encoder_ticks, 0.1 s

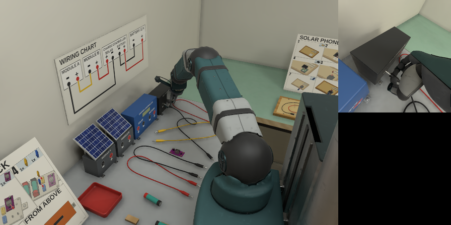R joints 66 69 58 23 37, 387 -660 36, 32 17 -93, -9 -97 -21, 0, tips 17 36 106, 19 55 109, 6 45 63. Torso joints 686. Base. Camera 110 553 811, 18 -82 -54, -98 -22 0
2800,2838,2706,2311,2467,0,17,36,106,19,55,109,6,45,63,686,0,0,2048

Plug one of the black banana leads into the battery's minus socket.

2799,2843,2697,2314,2466,0,22,52,96,22,39,97,6,45,63,686,0,0,2048
